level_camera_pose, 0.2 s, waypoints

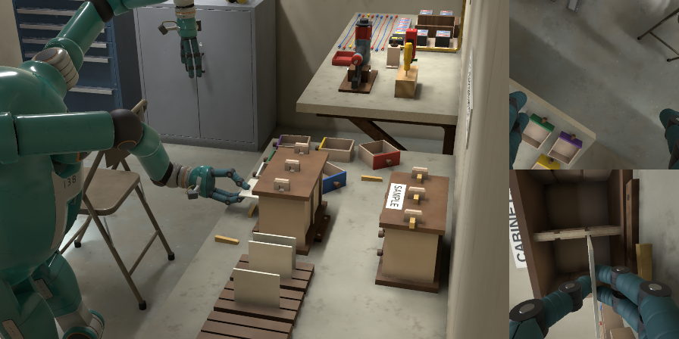R -45 821 1560, 95 7 -31, -6 100 5, 0, tips 0 -8 144, 12 6 146, -12 7 146. L -207 601 1940, 0 100 0, -31 0 95, 126, tips 0 75 145, 12 -74 147, -12 -74 147. Base. Camera 885, -1 44 90, 100 2 0
R489705640595507469494600505000t500500500i500500500m500500500 L448650735500600500469500595126t500500500i500500500m500500500 B500500500

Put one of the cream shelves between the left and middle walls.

R490705640595507469494600504000t500525484i500478488m500480489
